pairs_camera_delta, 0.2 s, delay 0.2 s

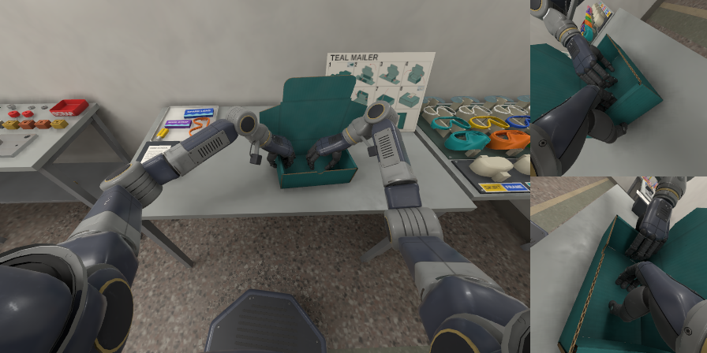R 204 -35 677, -2 62 78, -100 -8 4, 36, tips 16 27 123, 20 78 125, 4 77 125, -12 77 122, -28 80 109. L 52 -41 670, 0 50 87, -99 10 -5, 22, tips 15 -31 123, 21 -68 126, 4 -68 125, -12 -68 121, -27 -63 110. Base. Head 7 51. Camera 518, 0 -63 -77

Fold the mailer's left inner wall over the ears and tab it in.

R: position x=+4 y=+12 z=+12 rotation rx=-0.9 ry=+0.9 rz=-0.9 grip=+22 thumb thumb_x=-2 thumb_y=-23 thumb_z=+1 index index_x=+1 index_y=-3 index_z=+1 middle middle_x=+0 middle_y=+1 middle_z=+0 little little_x=+0 little_y=-1 little_z=+0 | L: position x=-1 y=+3 z=+5 rotation rx=+0.2 ry=+1.8 rz=-1.5 grip=-19 thumb thumb_x=+3 thumb_y=-22 thumb_z=-8 index index_x=-1 index_y=+18 index_z=-5 middle middle_x=+1 middle_y=+8 middle_z=-3 ring ring_x=+0 ring_y=+2 ring_z=+0 little little_x=+0 little_y=+0 little_z=+0 | base forward=+0 left=+0 turn_left=+0.0
